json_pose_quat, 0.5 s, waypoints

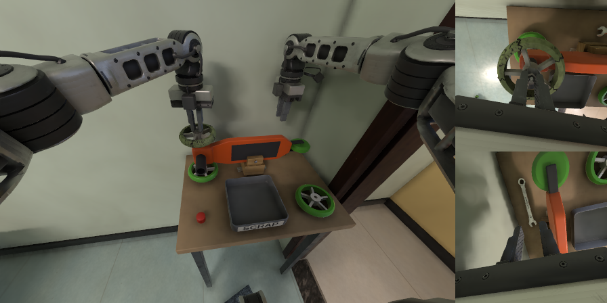R 587 -312 209, 0 0 -100, -100 6 0, 27. L 550 -4 218, 0 0 -100, -25 -97 0, 12. Base. Head -11 40. Camera 123 -17 468, 75 -15 -64, -20 -98 0
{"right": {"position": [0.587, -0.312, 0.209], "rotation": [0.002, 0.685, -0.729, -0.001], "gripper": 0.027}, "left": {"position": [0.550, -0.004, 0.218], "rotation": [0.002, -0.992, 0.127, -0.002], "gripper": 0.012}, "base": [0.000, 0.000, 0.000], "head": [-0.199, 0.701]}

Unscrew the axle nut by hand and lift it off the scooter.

{"right": {"position": [0.588, -0.312, 0.209], "rotation": [0.002, 0.682, -0.732, -0.001]}, "left": {"position": [0.551, -0.005, 0.218], "rotation": [0.000, -0.999, -0.032, -0.002], "gripper": 0.000}, "base": [0.000, 0.000, 0.001]}
